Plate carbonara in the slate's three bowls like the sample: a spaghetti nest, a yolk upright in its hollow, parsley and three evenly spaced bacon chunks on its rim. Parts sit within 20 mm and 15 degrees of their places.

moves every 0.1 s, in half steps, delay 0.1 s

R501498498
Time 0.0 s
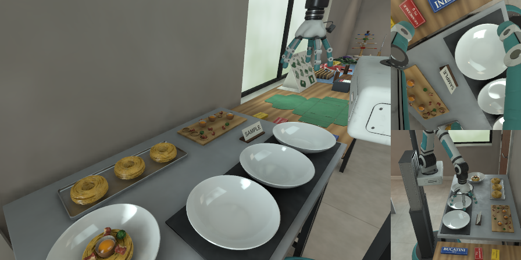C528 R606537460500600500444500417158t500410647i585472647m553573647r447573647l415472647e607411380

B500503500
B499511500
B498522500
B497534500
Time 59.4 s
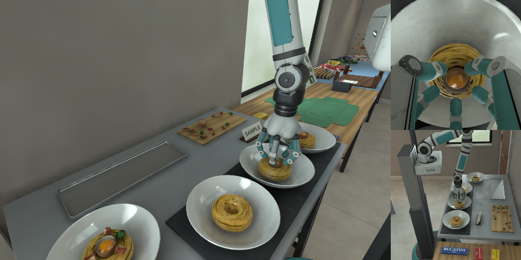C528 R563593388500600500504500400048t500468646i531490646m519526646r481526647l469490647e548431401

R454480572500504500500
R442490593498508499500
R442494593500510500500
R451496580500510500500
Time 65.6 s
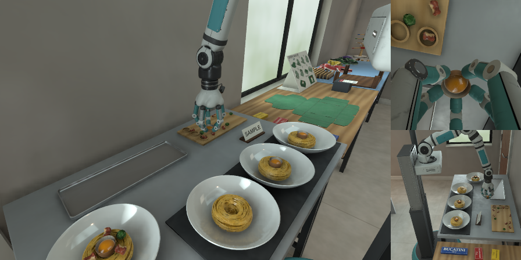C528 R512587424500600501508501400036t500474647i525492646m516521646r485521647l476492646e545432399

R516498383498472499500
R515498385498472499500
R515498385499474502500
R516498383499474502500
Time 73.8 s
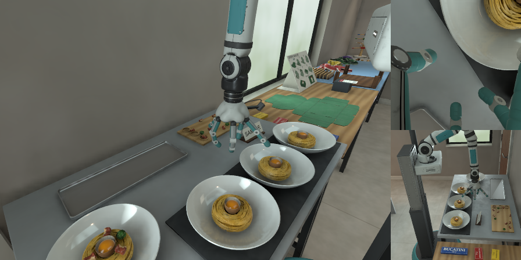C528 R529590407500600499426499432068t500450647i613463629m523531647r478531647l388464630e546428396

R513500584502566501500t500512499m493490499r507490499
R512500583502566501500t500511499m493490499
R512498583500566500500t500512500m496495500r504495500
R513498581500564500500t500511500m497496500r503496500
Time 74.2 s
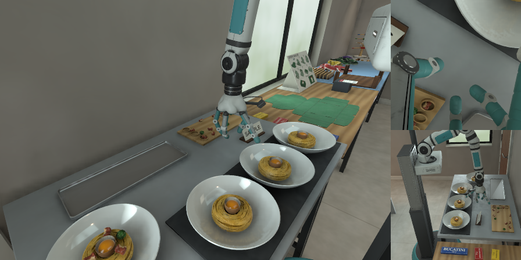C528 R531591422500600500405500469044t500463647i613463629m516522647r484521647l388464630e551430403

R512500578500564500500t500511500
R511498577501562498500t500502499m498497499r502498499
R511498577501560498500t500501499i497501503m498497499r502498499l502501502
R512498575500560500500t500502500i501500500m499500500r501500500l500500499
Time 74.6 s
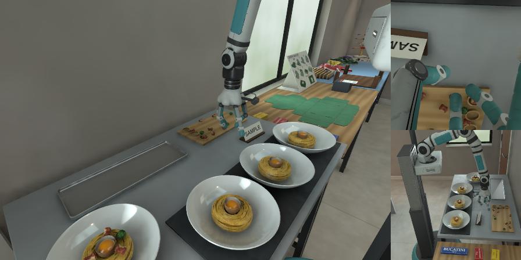C528 R533591439500600499401500516030t500475646i613463629m513518647r487517647l388464630e557433411

R510500574502560501500m500501500r500500501
R510500574502560501500t500504501i501500499
R512502575500556500500t500501499m500499499r500499499l499500500
R511502577500554500500t500501499i499500501r501498499l500500501
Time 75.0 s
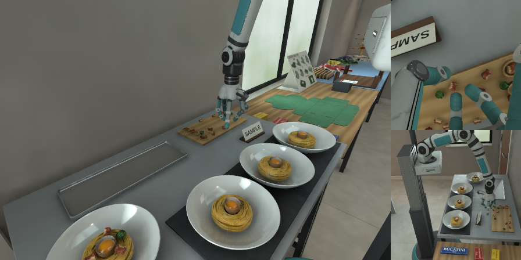C528 R536591458500600499421500561028t500477647i612464630m512517646r488517647l388464629e563440418

R511506573501542498500t500501500i502499498m501500500r499500500l499500500
R510510567501528498500
R507516551502514501500i502500498
R506518531r500501500
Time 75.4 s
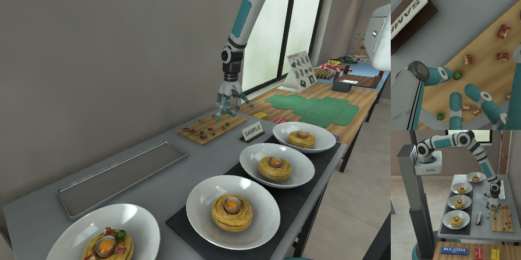C528 R537593473500600499440501580027t500478646i613463629m513517646r487517647l387464629e566448423

R504514512
hold
hold
hold
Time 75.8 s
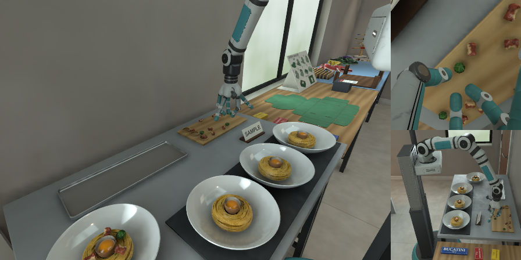C528 R538596476500600500441500581027t500478647i613464629m513517646r487517647l387464629e567450423

hold
hold
R499498497
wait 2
R499502497
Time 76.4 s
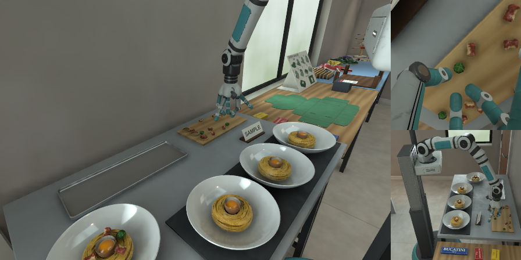C528 R538596476500600500441500581027t500478647i613464629m513517646r487517647l387464629e567450423

R495522497
R493544496
R496548495
R499538497
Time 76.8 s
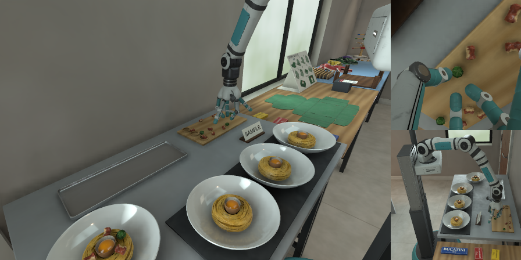C528 R537602475500600500441500581027t500478647i613464629m513517646r487517647l387464629e565457424

R501524498
R501516498
hold
R501502498
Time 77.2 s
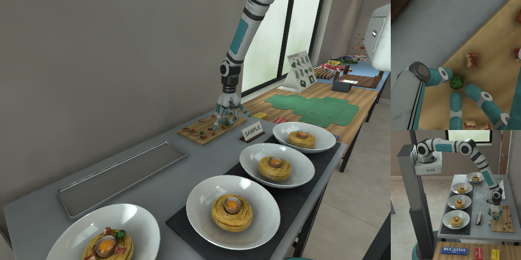C528 R537607475500600500441500581027t500478647i613464629m513517646r487517647l387464629e565460424

hold
hold
Rt500502500m499500500r501499500
Rt500505500m497497500r503496500
hold
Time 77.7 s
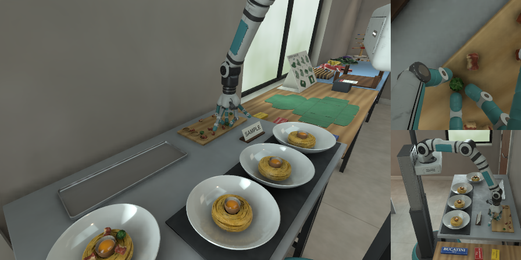C528 R537607475500600500441500581025t500480647i613464629m512517646r488517647l387464629e565461424

Rt500505500r503496500
Rt500505500m498496500r503496500
Rt500505500m498497500r503496500
Rt500501499m501500500r501499499
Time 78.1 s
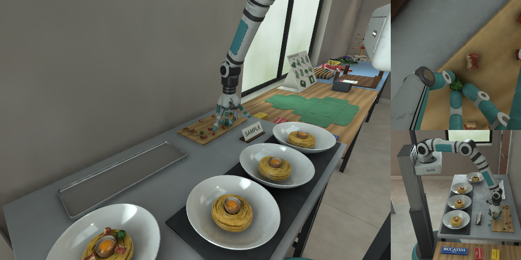C528 R537607475500600500441500581016t500485647i613464629m510514647r491513647l387464629e565461424

Rt500502498i498500502m499499499r501498498l502500501
R501496498i496501504l503501503
R501476498t500503499i495501505m498498499l503501503
R502452497500502500500i497501502l505501504
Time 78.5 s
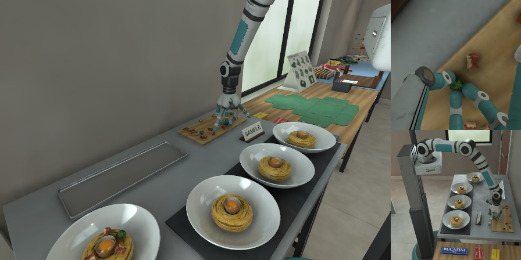C528 R536606475500600500441500581016t500485646i610464632m510514646r491513646l389464631e565459424

R510434492500506500500i499500501r502498499l502501502
R523428484500514500500i499500500l501500501
R551440464500534500500i497501502l501500501
R577460446498554499500i498501502l501500500
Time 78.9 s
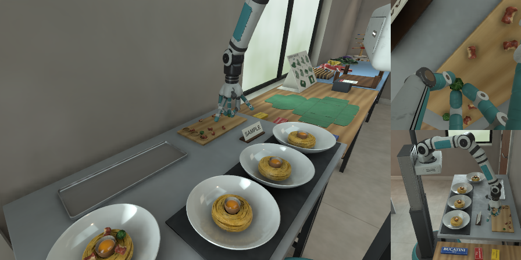C528 R542592472499600500452499588016t500485647i607465634m510514646r491513647l391465633e568444422

R596480437498566499500i498501502
R598492433500570500500
R598498433500570500500i499500500
R598498433498568499500
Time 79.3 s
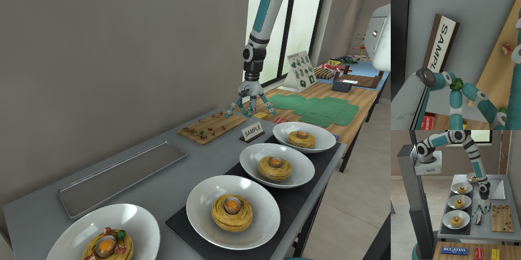C528 R562590458499600500500500600015t500485647i605466636m510514646r491513647l396466637e577433422

R598498433498568499500i500500499m499498499r501498499
R598500433498570499500
R598500433500570500500
R598498433500570500500
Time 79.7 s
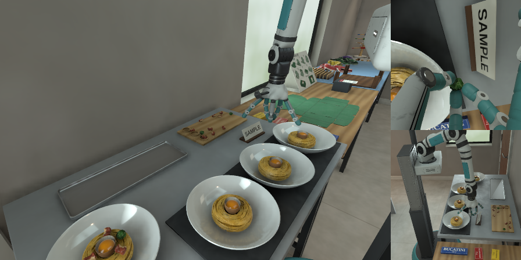C528 R582590444499600500549500587015t500485647i605466635m510514646r491513647l396466637e588428423

R598498433498568499500
R595500434498566499500
R589504437500556500500
R580508443500544500500
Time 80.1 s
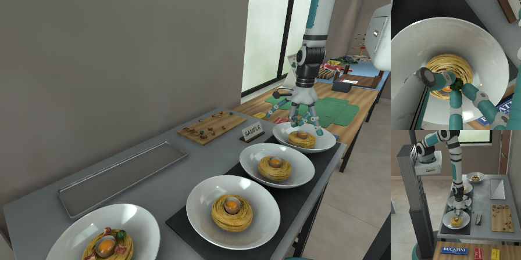C528 R603590431500600500583500555015t500485647i605466635m510514646r491513647l396466637e603426425

R559514455500526500500
R535518473500512500500
R516514487
hold
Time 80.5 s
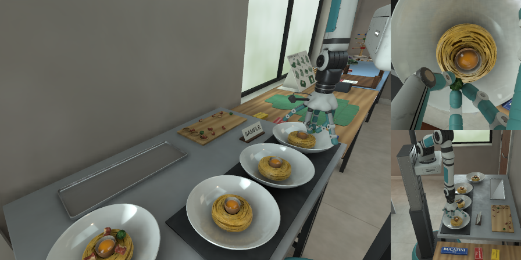C528 R611593425500600499590501544015t500485647i605466635m510514646r491513647l396466637e612429426

hold
hold
hold
hold
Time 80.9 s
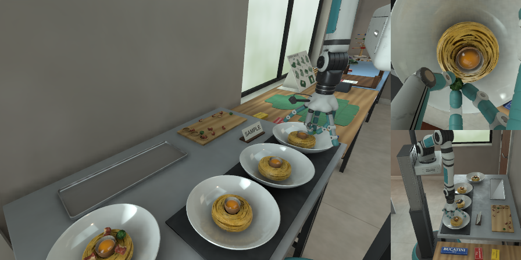C528 R611594425500600499590500544015t500485647i605466635m510514646r491513647l396466637e612429426

R498512499
R498524499
R498526499
R500518500
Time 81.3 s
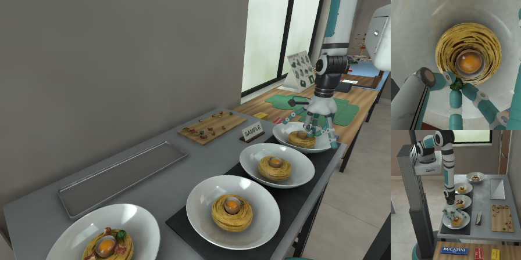C528 R611597425500600499590500544015t500485647i605466635m510514646r491513647l396466637e611432428

hold
hold
hold
R499500497t500501500m499499500r501499500l497499498
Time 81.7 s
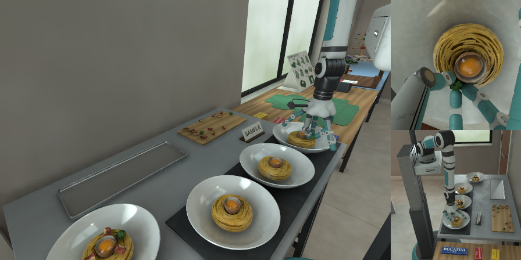C528 R611599425500600499590500544015t500485647i605466635m510514646r491513647l396466637e611434429

Rt500499500m500499500r500499500l499500500
Rm500501500r500501500
Rm501501500r499501500l501500501
Rt500499500m501502500
Rt500498500m501502500r499502500
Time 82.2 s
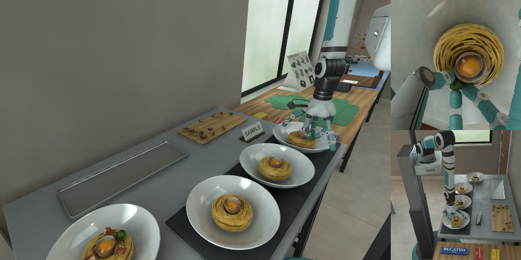C528 R611599425500600499590500544018t500484647i605466635m510515647r490513647l396466637e611434429

Rt500497500m502503500r498503500
Rt500497500i501500499m501502500l498500498
Ri504499497m501500500l495499496
Rl493498494
